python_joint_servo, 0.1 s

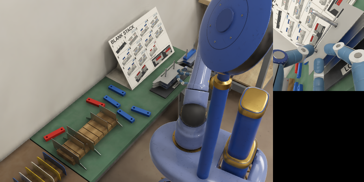R joints 75 45 -24 130 93 97 7, 263 -351 95, 98 -9 -16, -16 0 -99, 18, tips 0 -16 146, 17 9 147, -14 9 146. Torso joints 516. Base. Camera -226 1026 1379, 34 -63 -70, -88 -47 -1
arm.servo_j([1.316, 0.791, -0.419, 2.276, 1.626, 1.695, 0.119])
arm.gripper.move(0.018)
arm.move_thumb(0.000, -0.016, 0.146)
arm.move_index(0.017, 0.009, 0.147)
arm.move_middle(-0.014, 0.009, 0.146)
torso.move(0.516)
base.move(0.000, 0.000, 0.000)

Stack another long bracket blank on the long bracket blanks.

arm.servo_j([1.236, 0.621, -0.480, 2.234, 1.481, 1.630, 0.272])
arm.move_thumb(0.000, -0.017, 0.147)
arm.move_index(0.015, 0.009, 0.147)
arm.move_middle(-0.014, 0.008, 0.146)
